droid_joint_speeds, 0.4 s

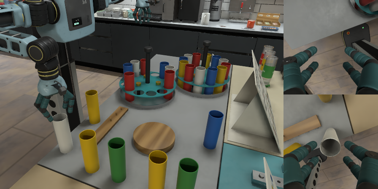R joints 83 100 -93 110 -92 80 -58, 351 -487 176, 0 0 -100, -38 -93 0, 54, tips 19 -35 131, 19 35 131, -19 35 131, -19 -35 131. L joints 94 98 -71 131 -75 107 -76, 311 368 331, 0 0 -100, -35 -93 0, 55, tips 19 36 131, 19 -35 131, -19 -35 131, -19 35 131. Torso joints 758. Base. Camera 854 -936 593, -33 80 -50, 92 39 0

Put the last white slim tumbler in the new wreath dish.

[-0.13, -0.07, -0.12, -0.06, -0.06, -0.24, 0.02, 0.52, 0.000, 0.000, 0.000, 0.000, 0.000, 0.000, 0.000, 0.000, 0.000, 0.000, 0.000, 0.000, 0.00, 0.00, 0.00, 0.00, 0.00, 0.00, 0.00, 0.51, 0.000, 0.000, 0.000, 0.000, 0.000, 0.000, 0.000, 0.000, 0.000, 0.000, 0.000, 0.000, 0.000, 0.000, 0.000, 0.000]
